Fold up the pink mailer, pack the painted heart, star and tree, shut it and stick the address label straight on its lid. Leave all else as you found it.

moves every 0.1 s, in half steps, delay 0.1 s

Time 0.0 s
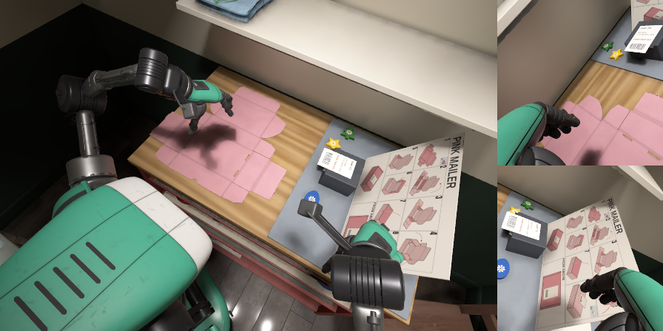C560 R555624277500600499581500559096t515488623i521606624m504606625r487607622l472604602e539623192 L483630359501600500419500441096t515512623i521394624m504394625r487393622l472396602e397628375

hold
R499492499e505502506 L499492499e507502504
R496476496501500499500e515502516 L497476497501500499500e517498509
R496458496e516492520 L496460496e521486508
R496448496e513480526 L496448496e524478505
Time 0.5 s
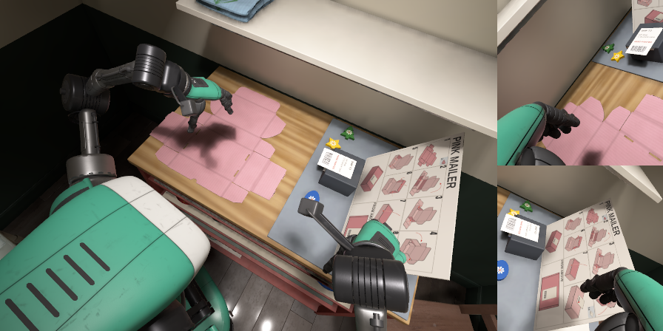C560 R555619276501600500581499559096t515488623i521606624m504606625r487607622l472604602e541622194 L483625359501600500419501441096t515512623i521394624m504394625r487393622l472396602e400627376

R496446498e510478529 L496446498e528476504
R500454500e506476521 L500454500500500500500e520476501
R501462501e502476514 L501462501e513474499
R501462501e501474513 L501462501e511472498
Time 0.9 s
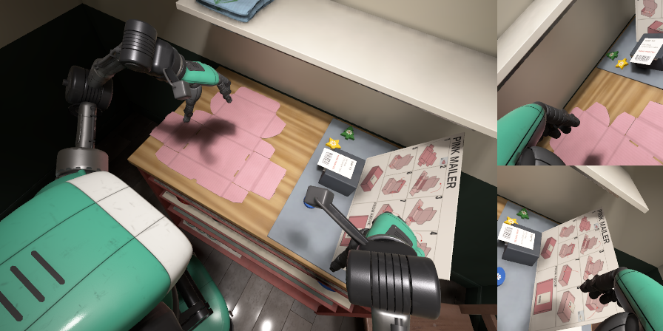C560 R554608276501600500581499559096t515488623i521606624m504606625r487607622l472604602e542617199 L482614359502600500419501441096t515512623i521394624m504394625r487393622l472396602e405621377

R503460500e501476518 L503460500e514472498
R504468502e502482520 L503466500e517478498
R506482503499500501500e504490516 L503480503499500501500e514488500
R504496504e505504517 L504496504e516506499
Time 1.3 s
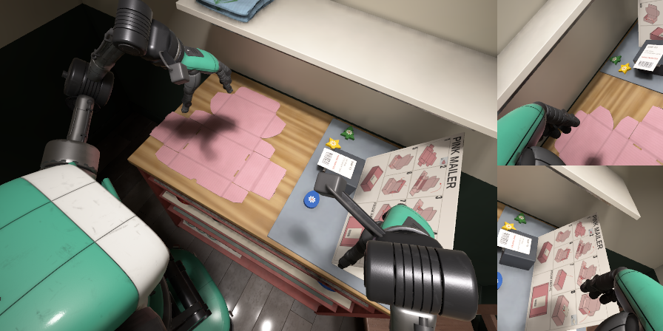C560 R555601276500600500581500559096t515488623i521606624m504606625r487607622l472604602e543613202 L482607359501600500419501441096t515512623i521394624m504394625r487393622l472396602e407617376

R503504503e504508513
R501502501 L503502500
hold
hold
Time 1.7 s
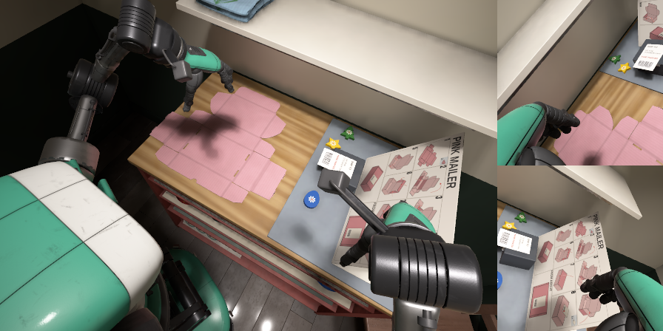C560 R556602277500600499581500559096t515488623i521606624m504606625r487607622l472604602e543615204 L483608360501600499419500441096t515512623i521394624m504394625r487393622l472396602e409618376

B498501500
B489504502
B474508504
B460513506
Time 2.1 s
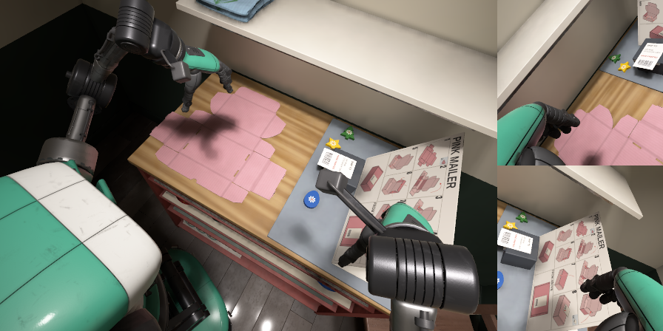C560 R553603277499600499580501560096t515488623i521606624m504606625r487607622l472604602e538614203 L480609359500600499420500441096t515512623i521394624m504394625r487393622l472396602e403618375

L480492494501500499500 B452516507
B451517507
L497498500 B456515506
B467511505
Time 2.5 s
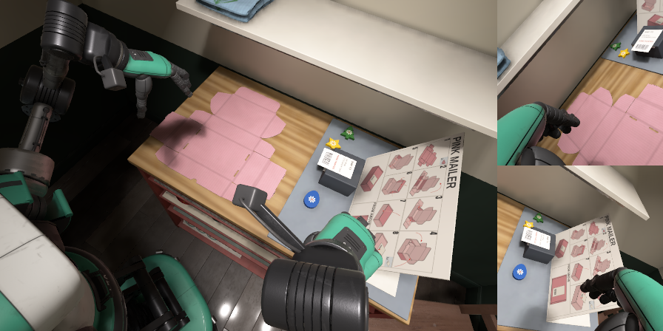C560 R528601271501600500579499561096t515488623i521606624m504606625r487607622l472604602e519614199 L453607352501600500421501439096t515512623i521394624m504394625r487393622l472396602e380618367

B483505503
hold
hold
hold
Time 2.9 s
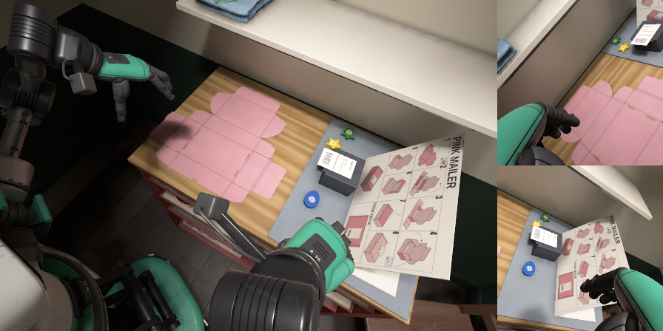C560 R526602271500600499579500562096t515488623i521606624m504606625r487607622l472604602e515614198 L451608351501600500421500439096t515512623i521394624m504394625r487393622l472396602e376618366

hold
hold
hold
hold
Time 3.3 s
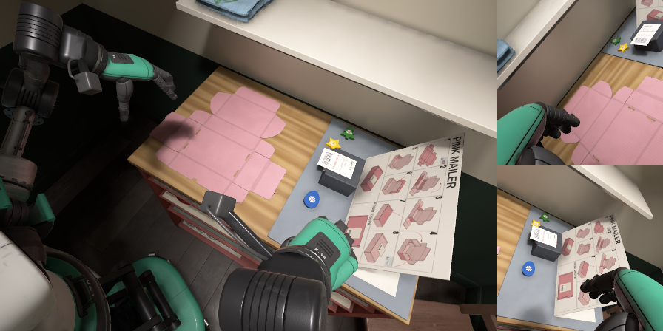C560 R525602271501600499579500562096t515488623i521606624m504606625r487607622l472604602e515614198 L450608351501600500421501439096t515512623i521394624m504394625r487393622l472396602e376618366

hold
hold
hold
Lt507496501i500497499m500499500
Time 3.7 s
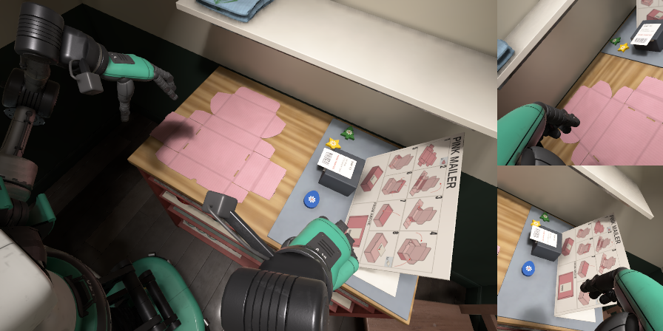C560 R525602271500600499579500562096t515488623i521606624m504606625r487607622l472604602e515614198 L450608351501600500421500439096t515512623i521394624m504394625r487393622l472396602e376618366

Lt537473501i501491496m500491499r500496499
Lt558443487i503475486m500478495r498487495l497496497
Lt551418467i505470479m500461483r496472485l494491493
Lt511412453i505470475m500464479r496469480l490484486
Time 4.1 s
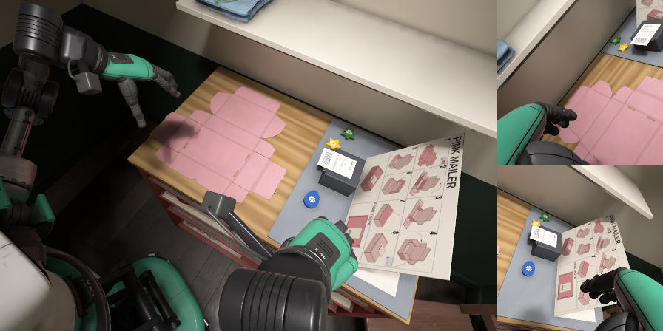C560 R525602271500600499579500562096t515488623i521606624m504606625r487607622l472604602e515614198 L450608351501600500421500439075t574461612i524373613m504370620r486379616l470394601e376618366

Lt486438463i503484485l491484485
Lt480467480i501492491m501491491r498489489l493487486
Lt488488492l497495493
Lt492495498i500497496
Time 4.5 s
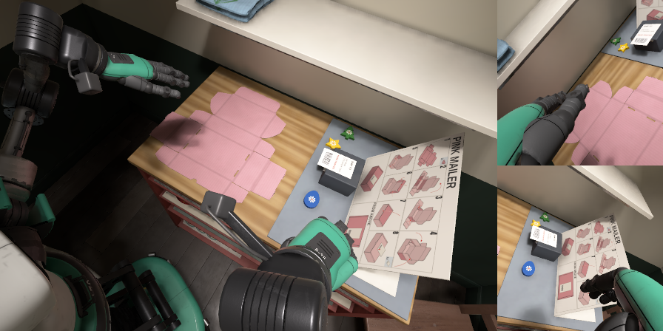C560 R525602271500600499579500562096t515488623i521606624m504606625r487607622l472604602e515614198 L450608351501600500421500439031t561399575i526360601m505347603r482356599l461379588e376618366

L500500500t495497499m500499499r500499499l499498497
L501502501500502500500
L503508503497504500500l499497497
L504512504494506500500
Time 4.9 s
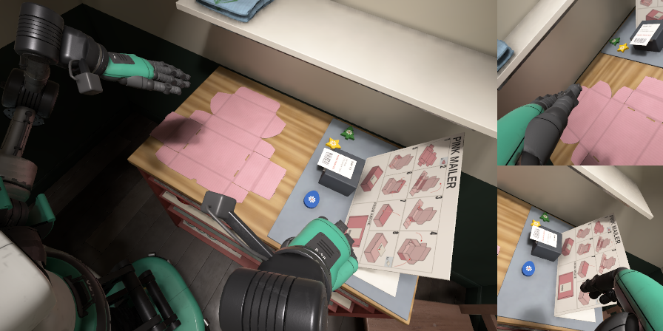C560 R525602271500600499579500562096t515488623i521606624m504606625r487607622l472604602e515614198 L451609352501600499420500440029t556396574i526359600m505346602r482355598l460379588e376618366

L505518506493510501500t501500500e500520503
L507522507493512501500l500498497e500524503
L510528507492514500500l500499498e497530503
L510532510490516498500l500500499e491532503
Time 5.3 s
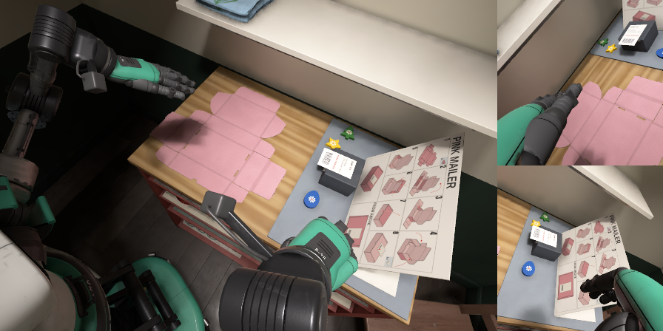C560 R525602271500600499579500562096t515488623i521606624m504606625r487607622l472604602e515614198 L452613353500600493415496447029t557396574i526359600m505346602r482355598l460377585e375623366

L510538513489518500500t499500500e489538502
L508542517487518498500l500500501e487540501
L508544517486518497500e483542499
L507548519487520495500e482546498
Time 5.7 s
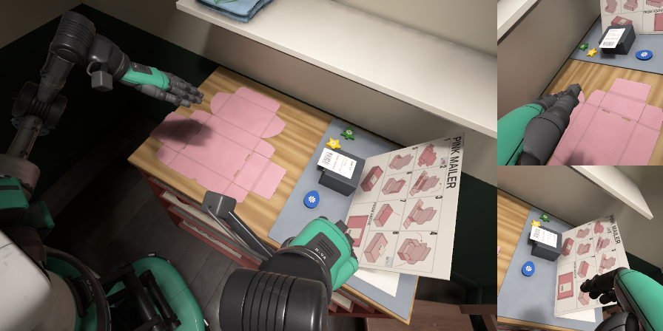C560 R525602271500600499579500562096t515488623i521606624m504606625r487607622l472604602e515614198 L454622356500599484409493459029t556396574i526359600m505346602r482355598l460376585e372632367

L505550520486520494500l500500499e479546495
L504554524486518491500e473548492
L502556526488516490500e466544490
L498560527490516490500l500499499e465542489
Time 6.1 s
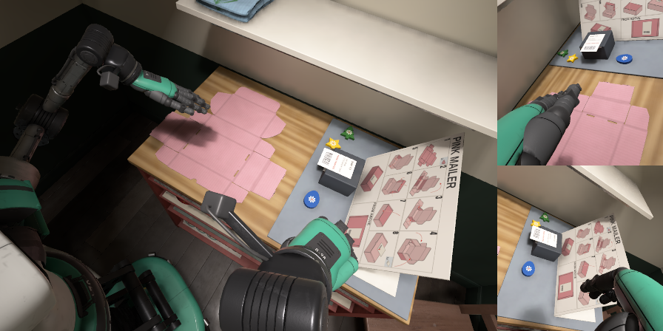C560 R525602271500600499579500562096t515488623i521606624m504606625r487607622l472604602e515614198 L455634360503597475404496473029t556396574i526359600m505346602r482355598l460378587e367641365

L495560530490514490500e462540486
L492560532490512487500l500498498e459540483
L488560534493510487500l499498498e455532482
L483564535496508487500e454528480
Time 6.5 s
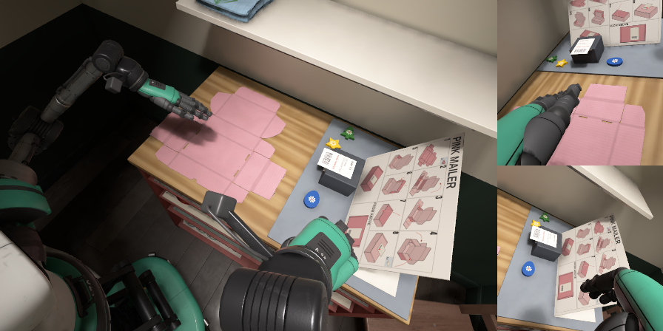C560 R525602271500600499579500562096t515488623i521606624m504606625r487607622l472604602e515614198 L454647367509594468402503482029t556396574i526359600m505346602r482355598l460376585e358649362

L482562536499506487500e455524479
L479560539502504487500l500501500
L476558539505502487500l500501501
L473558539506500489500e455506479
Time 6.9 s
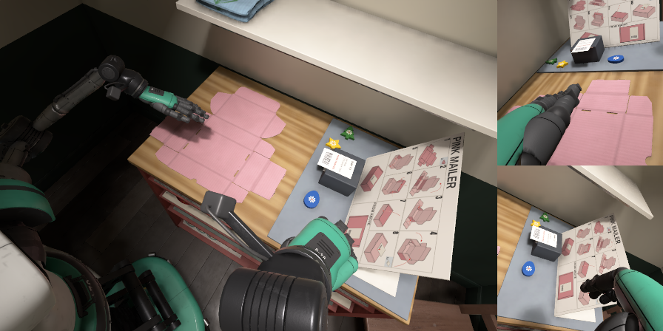C560 R525602271500600499579500562096t515488623i521606624m504606625r487607622l472604602e515614198 L450659375517593469402513486029t556396574i526359600m505346602r482355598l460377585e349654357

L472556537507500490500e457500480
L471552536510500493500e461496482
L471550536513500493500e464494482
L471546536514500495500e465488483
